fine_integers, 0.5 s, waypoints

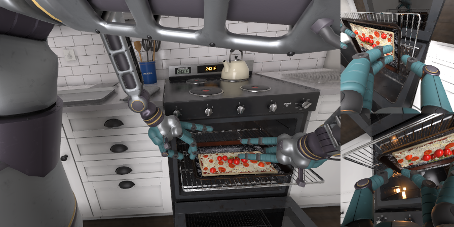R 356 -927 648, 70 -12 -70, 31 94 15, 27, tips 0 -29 232, 37 164 207, 0 26 234, -37 161 209. L 411 -497 673, 19 -49 -85, 1 87 -50, 27, tips 0 29 232, 37 -26 235, 0 -26 235, -37 -164 207. Camera -256 -452 1138, 93 2 -36, -1 -100 -7
35621,-92652,64756,4495,23085,192,2671,0,-2915,23213,3685,16395,20674,0,2586,23440,-3685,16136,20929,41093,-49726,67320,-651,28560,-7634,2681,0,2907,23208,3685,-2629,23487,0,-2604,23483,-3685,-16430,20664

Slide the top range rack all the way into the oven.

26975,-86585,64707,775,24510,-2170,2607,0,-2859,23195,3685,16373,20731,0,2577,23446,-3685,16536,20529,36651,-45327,71117,-649,28624,-7528,6552,0,4965,23193,3685,-4653,23488,0,-4679,23484,-3685,-16429,20679
